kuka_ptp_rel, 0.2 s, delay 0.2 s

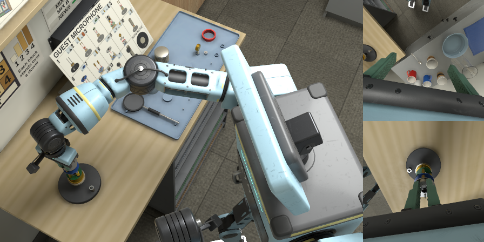R joints 108 27 -108 56 104 -83 155, 604 -269 201, 0 -1 -100, 79 -62 1, 14. L joints 120 33 -68 107 -61 115 -96, 337 143 454, 0 0 -100, 0 100 0, 110. Torso joints 511. Base. Camera 388 359 1464, -12 -48 -87, -97 24 1

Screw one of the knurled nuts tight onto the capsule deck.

R: PTP_REL {A1 -0.07, A2 -0.10, A3 -0.07, A4 -0.09, A5 -0.19, A6 0.02, A7 -0.28}
R: GRIP(24.7)
L: PTP_REL {A1 0.01, A2 -0.10, A3 -0.04, A4 -0.11, A5 -0.04, A6 0.01, A7 -0.02}
